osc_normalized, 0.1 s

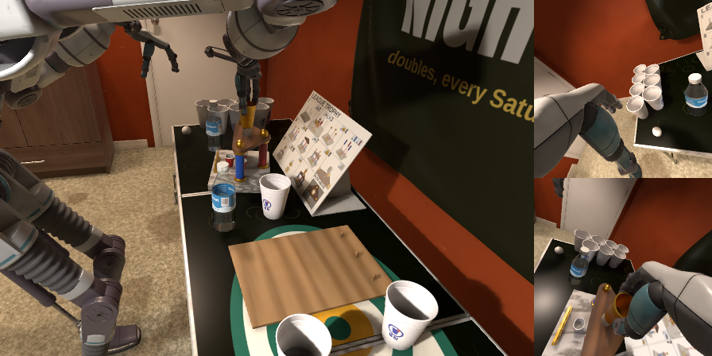R 581 181 258, 0 1 -100, 51 86 1, 47, tips 21 25 153, 34 92 155, 9 93 154. L 314 581 284, 2 2 -100, -87 -50 -3, 119, tips 21 14 152, 30 -130 154, 6 -130 154. Base. Camera 333 -846 624, 26 81 -52, 96 -28 5

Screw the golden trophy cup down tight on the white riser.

[0.003, 0.004, 0.000, 0.004, 0.004, -0.236, 0.47, 0.000, 0.000, 0.000, 0.000, 0.000, 0.000, 0.000, 0.000, 0.000, 0.000, 0.000, 0.000, 0.000, 0.000, 0.000, -1.00, 0.000, 0.000, 0.000, 0.000, 0.000, 0.000, 0.000, 0.000, 0.000, 0.000, 0.000, 0.000]
